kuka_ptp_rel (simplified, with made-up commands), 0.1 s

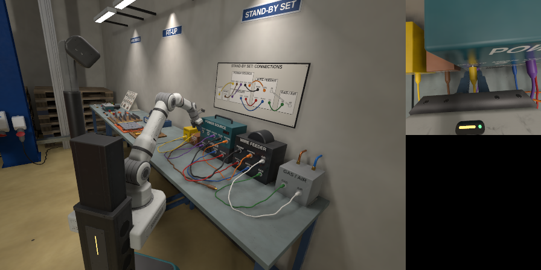R joints 7 37 71 -19 49 41, 771 -141 176, 36 -30 -88, -61 -79 1, 17. Torso joints 439. Base. Camera -637 -457 616, 93 19 -31, 23 -97 7

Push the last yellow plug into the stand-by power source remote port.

PTP_REL {A1 0.13, A2 0.39, A3 -0.68, A4 0.16, A5 0.24, A6 -0.30}
GRIP(0.0)
